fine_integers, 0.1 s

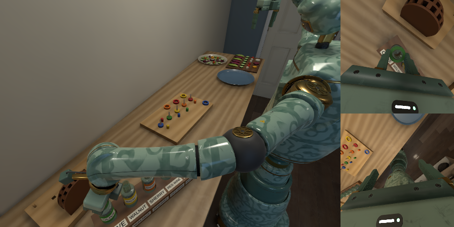R 310 -302 461, 0 0 -100, -56 -83 0, 110. L 440 745 150, 29 15 -94, 44 -90 0, 38. Base. Camera 131 814 653, 47 -64 -61, -82 -58 -2
30969,-30217,46132,-30013,9193,-7,11000,43966,74534,15031,-29423,-6846,-4971,3808,0,0,0

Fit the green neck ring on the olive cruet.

30974,-30203,46132,-30014,9193,-4,11000,44002,74547,13779,-29413,-6850,-4979,2811,-8,14,1
